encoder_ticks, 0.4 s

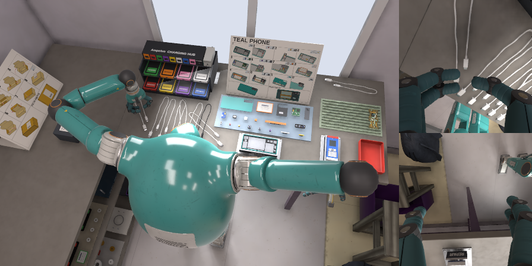R joints 32 132 -92 127 106 -23 -98, 94 -546 59, 0 1 -100, 0 100 1, 126, tips 0 -75 146, 12 74 147, -12 74 147. L joints 46 79 -46 118 -96 85 -7, 360 328 85, -4 -2 -100, 56 -83 0, 16, tips 0 17 129, 12 -16 130, -12 -16 130. Torso joints 486. Base. Camera -354 -241 1348, 44 18 -88, 21 -97 -9
2411,3547,1002,3493,3251,1786,930,126,0,-75,146,12,74,147,-12,74,147,2570,2951,1528,3395,951,3016,1963,16,0,17,129,12,-16,130,-12,-16,130,486,0,0,2048

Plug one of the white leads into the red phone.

2411,3548,1002,3493,3250,1786,930,126,0,-75,146,12,74,147,-12,74,147,2530,2911,1493,3362,877,2969,1954,16,0,17,129,12,-16,130,-12,-16,130,487,0,0,2048
